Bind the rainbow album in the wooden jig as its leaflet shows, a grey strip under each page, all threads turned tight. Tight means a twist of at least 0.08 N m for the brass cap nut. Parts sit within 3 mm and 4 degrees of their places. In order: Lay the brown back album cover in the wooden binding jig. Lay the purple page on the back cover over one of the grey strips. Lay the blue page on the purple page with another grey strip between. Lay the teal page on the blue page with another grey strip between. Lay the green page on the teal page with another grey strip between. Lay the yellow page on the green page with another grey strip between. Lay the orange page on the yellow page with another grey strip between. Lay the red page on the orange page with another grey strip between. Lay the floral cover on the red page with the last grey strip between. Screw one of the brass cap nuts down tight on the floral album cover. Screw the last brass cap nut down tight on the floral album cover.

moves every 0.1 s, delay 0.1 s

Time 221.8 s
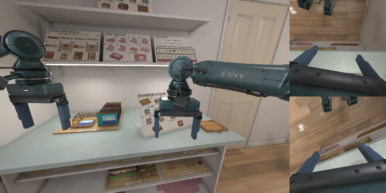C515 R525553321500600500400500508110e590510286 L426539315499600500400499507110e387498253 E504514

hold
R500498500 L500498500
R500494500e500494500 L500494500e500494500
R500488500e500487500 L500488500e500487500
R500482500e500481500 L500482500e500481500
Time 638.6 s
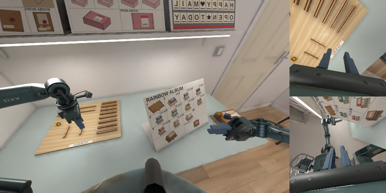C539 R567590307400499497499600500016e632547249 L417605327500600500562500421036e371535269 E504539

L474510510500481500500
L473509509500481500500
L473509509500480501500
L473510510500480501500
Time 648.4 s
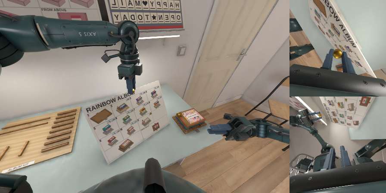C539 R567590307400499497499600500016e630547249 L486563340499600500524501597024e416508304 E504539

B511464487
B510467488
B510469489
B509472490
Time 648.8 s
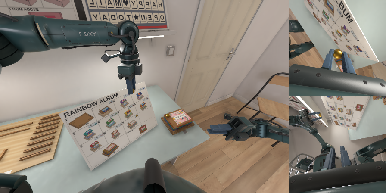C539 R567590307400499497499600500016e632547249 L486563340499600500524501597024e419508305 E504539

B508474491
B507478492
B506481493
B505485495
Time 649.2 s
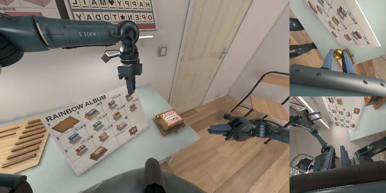C539 R567590307400499497498600500016e632547249 L486563340499600500524501597024e419508305 E504539

B503489496
B502493497
hold
hold
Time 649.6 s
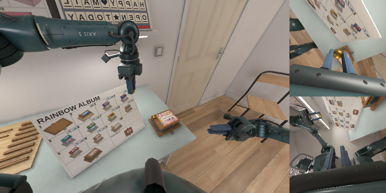C539 R567590307400498497498600500016e632547249 L486563340499600500524501597024e419508305 E504539

hold
L505508499500499500500
L513517499500498500500
L523530499500497500500
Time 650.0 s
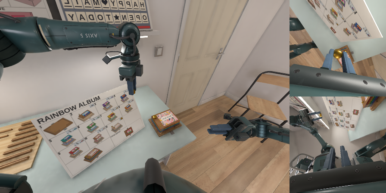C539 R567590307400499497499600500016e632547249 L488566340500600499523501597024e421509307 E504539

L529539499500495500500
L532545498500494500500
L533546498501494500500
L534545498501494500500
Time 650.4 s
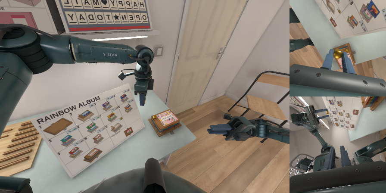C539 R567590307400499497499600500016e632547249 L499582339499600499516501599024e429514311 E504539

L533545498501494500500
L534546498500495499500
L533545498501495499500
L533544498501494500500
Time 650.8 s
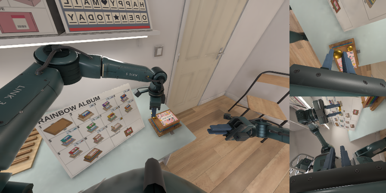C539 R567590307400499497499600500016e632547249 L516604338500600499507501600024e448527315 E504539

L531542498501495500500
L526535498500496499500
L518526499500497499500
L510514500501498500500
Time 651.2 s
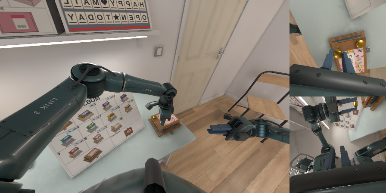C539 R567590307400499497499600500016e632547249 L527619338500600500501500600024e460538314 E504539

L504505500
hold
L500500500
hold
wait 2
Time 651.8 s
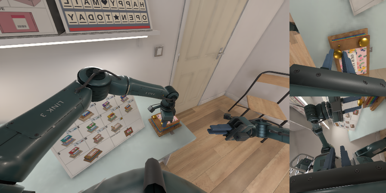C539 R567590307400499497499600500016e632547249 L528620338500600500500500600024e461539314 E504539

L498501500
L495501500
L491503500
L490504501
L493504500
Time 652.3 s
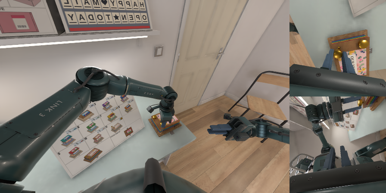C539 R567590307400499497499600500016e632547249 L525621338500600501500499600024e459539315 E504539

L497504500
L499504500
hold
L500501500
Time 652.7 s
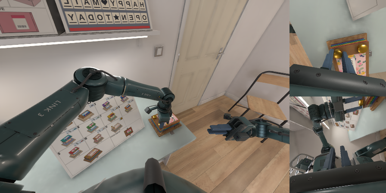C539 R567590307400499497499600500016e632547249 L524623338500600501500499600024e458539315 E504539

L500501500499500500500
hold
hold
hold
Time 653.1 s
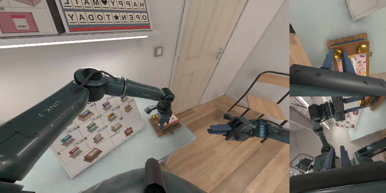C539 R567590307400499497499600500016e632547249 L524623338500600500500500600024e458540315 E504539

hold
L500500500499523499500
L500501500499546499500
L500501500499555499500
L500500500499555499500
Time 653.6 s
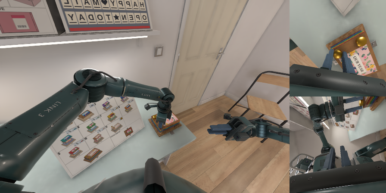C539 R567590307400499497499600500016e632547249 L524623338500600500550500586024e457541315 E504539

L500500500499556499500
L500500500499556499500
L500500500500556499500
L500500500500557499500
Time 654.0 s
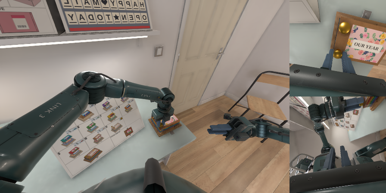C539 R567590307400499497499600500016e632547249 L524623338500600500595500532024e457543315 E504539

L500500500499557498500
L500500500499556498500e498499500
Re500500500 L500500500499556498500
L500501500499556498500
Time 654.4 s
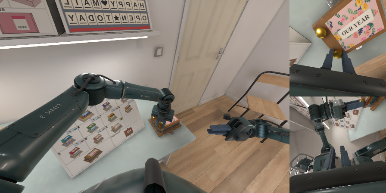C539 R567591307400499497499600500016e632548249 L524624338500600500588500452024e456544315 E504539

L500501500499556499500
L500500500499556499500
L500500500499556498500
L500500500499556498500
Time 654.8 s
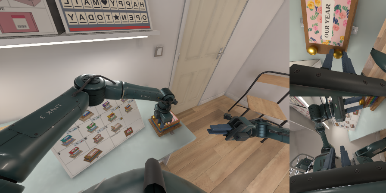C539 R567590307400499497499600500016e632547249 L524623338500600500514500401024e456545315 E504539

L500500500499556498500
L500500500499557499500
L500500500499557499500
L501500500499556499500e503500500
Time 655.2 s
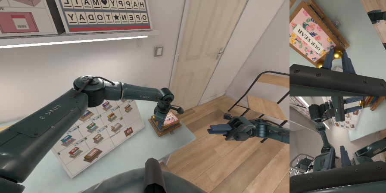C539 R567590307400499497499600500016e632547249 L524623338500600500445500416024e455546315 E504539

L500500500499556499500
L500500500499556499500
L500500500499556499500
L500500500500556499500
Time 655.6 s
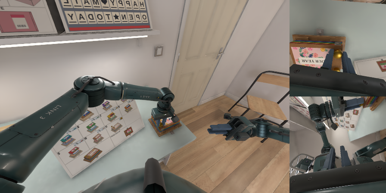C539 R567590307400499497499600500016e632547249 L524623338500600499400500494024e455546315 E504539

L500500500500556498500
L500500500499556498500
L500500500499556499500
L500500500499553499500
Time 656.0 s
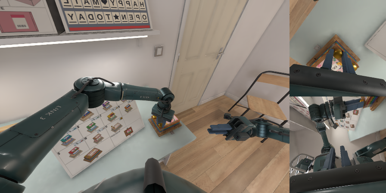C539 R567590307400499497499600500016e632547249 L524623338500600500428500569024e455547315 E504539

L500500500499533499500
L500500500500513499510
L500500500500503500505
L500500500500500500500
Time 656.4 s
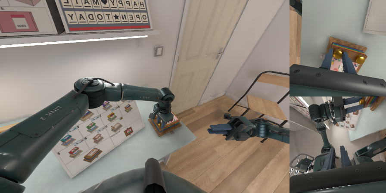C539 R567590307400499497499600500016e632547249 L524623338500600500452500588031e455548315 E504539

hold
L500500500500496500500e501496500
L500500500500477500500
L500500500500456501500
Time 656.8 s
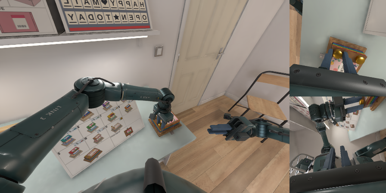C539 R567590307400499497499600500016e632547249 L524623338500600500440500580029e455547315 E504539

L500501500500446501500
L500500500501444501500
L500500500501443501500
L500500500500443501500
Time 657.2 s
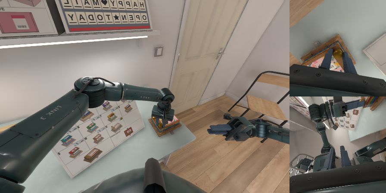C539 R567591307400499497499600500016e632547249 L524624338500600500401500512029e455547315 E504539

L500500500500443501500
L500500500501444501500
L500500500501444501500
L500500500501444501500
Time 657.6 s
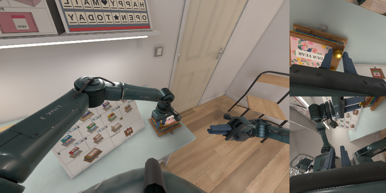C539 R567590307400499497499600500016e632547249 L524624338500600500418500443029e455547315 E504539

L500500500500443501500
L500500500500443501500
L500500500501444501500e501494500
L500500500501444501500
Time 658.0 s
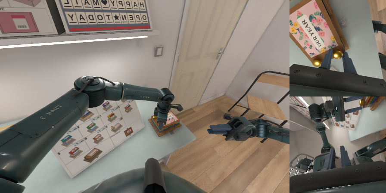C539 R567590307400499497499600500016e632547249 L524624338500600500497500400029e456545315 E504539

L500500500501444501500
L500500500500444501500
L500500500500444501500
L500500500501443501500
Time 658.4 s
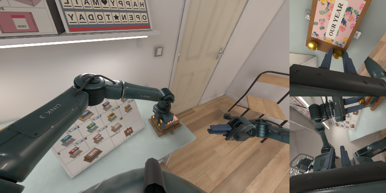C539 R567590307400499497499600500016e632547249 L524624338500600500571500430029e456544315 E504539

L500500500501443501500
L500500500500444501500
L500500500500444501500
L500500500501443502500
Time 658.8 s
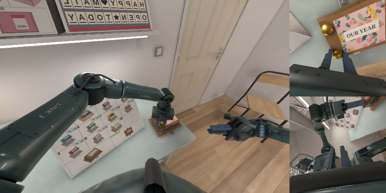C539 R567590307400499497499600500016e632547249 L524624338501600500600499505029e456543315 E504539

L500500500501444502500
L500499500500444501500
L500500500500443501500
L500500500501444501500
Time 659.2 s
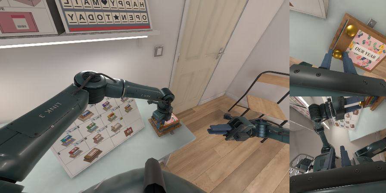C539 R567590307400499497499600500016e632547249 L524623338500600500563500578029e457542315 E504539

L500500500501444501500e503493500
L500500499500447501500
L500500500500466501500
hold
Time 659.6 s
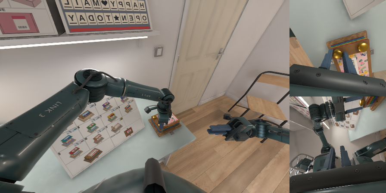C539 R567591307400499497499600500016e632547249 L524624338500600500499500600029e458541315 E504539

L500500500500498500500
L500500500500500500489
hold
hold
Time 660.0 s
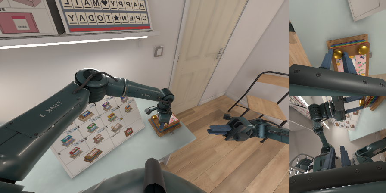C539 R567591307400499497499600500016e632547249 L524624338500600500497500600025e458540315 E504539

hold
hold
L500500500500500500493
hold
L500500500500500500504
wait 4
L500500500500523499500
L500500500499546499500
L500500500499556499500
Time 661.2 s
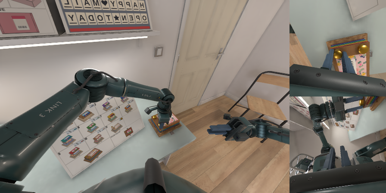C539 R567591307400499497499600500016e632547249 L524624338500600500509500600024e458541315 E504539

L500500500499556499500
L500500500499556499500
L500500500499557499500
L500500500499557499500
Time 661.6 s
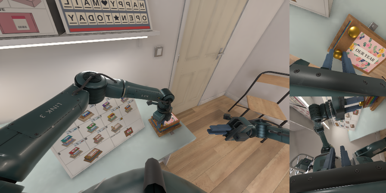C539 R567591307400499497499600500016e632547249 L524624338500600500585500552024e457543315 E504539

L500500500499557498500
L500500500500557498500
L500500500500556498500
L500500500499556498500
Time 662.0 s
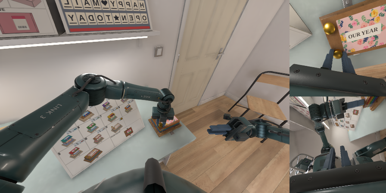C539 R567591307400499497499600500016e632547249 L524624338500600500598500482024e456544315 E504539

L501500500499557498500
L501500500499557499500
L500500500499556499500
L500500500499556498500
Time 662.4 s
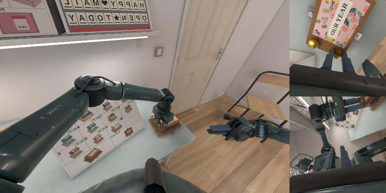C539 R567591307400499497499600500016e632547249 L524624338499600500544501410024e456546315 E504539

L500500500499556498500e500499501
L500500500499557499500
L500500500499557499500
L500500500499556499500
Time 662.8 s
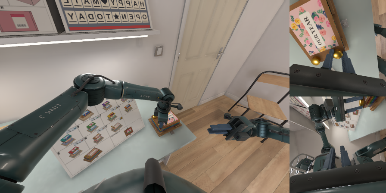C539 R567589307400499497499600500016e632547248 L524623338500600501464501407024e455545315 E504539

L500500500499556499500
L500500500499557499500
L500500500499557499500
L500500500499557499500
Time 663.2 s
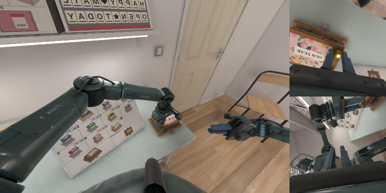C539 R567590307400499497499600500016e632547248 L524623338500600500407500464024e455546315 E504539

L500500500499557499500
L500500500500556499500
L500500500500556498500e499497500
L500500500499557498500
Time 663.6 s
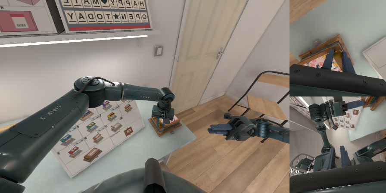C539 R567590307400499497499600500016e632547249 L524623338500600500410500544024e455546315 E504539

L500500500499553499500
L501500500500533500500
L500500500500513500510
L500500500500502500505
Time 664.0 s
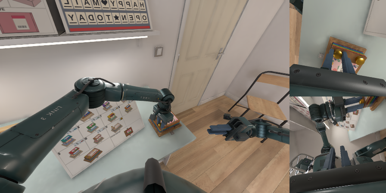C539 R567591307400499497499600500016e632547249 L524624338500600500450500586024e455547315 E504539

hold
hold
L500500500500496500500
L500500500500477500500
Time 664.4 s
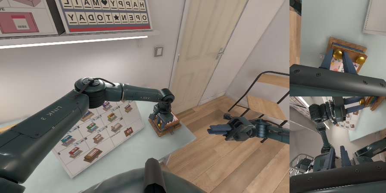C539 R567591307400499497499600500016e632547249 L524624338500600500451500587029e455547315 E504539

L500500500500456500500
L500500500500446501500
L500500500501444501500
L500500500501444501500
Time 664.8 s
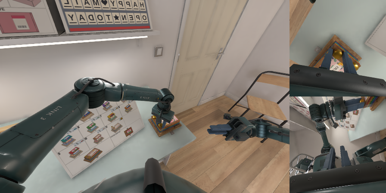C539 R567591307400499497499600500016e632547249 L524624338500600500409500542029e455547315 E504539

L500499500500444501500
L500500500500444501500
L500500500501443501500
L500500500501443501500
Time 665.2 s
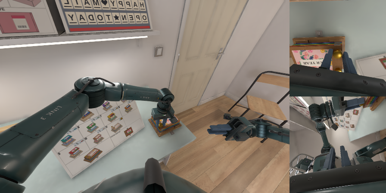C539 R567591307400499497499600500016e632547249 L524624338500600500408500461029e455547315 E504539

L500500500501444501500
L500500500500444501500e501496500
L500500500500443501500
L500500500501443501500
